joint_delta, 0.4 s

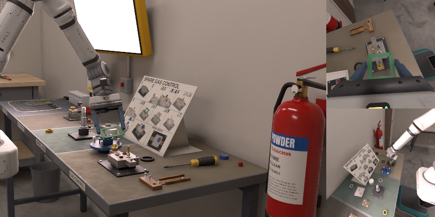R joints -2 24 124 -49 47 -36, 483 -109 127, -2 -55 -84, -97 20 -11, 79. Torso joints 543. Camera -104 -1396 465, 52 83 -18, 85 -52 3

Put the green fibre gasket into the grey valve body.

R539551491359506467495
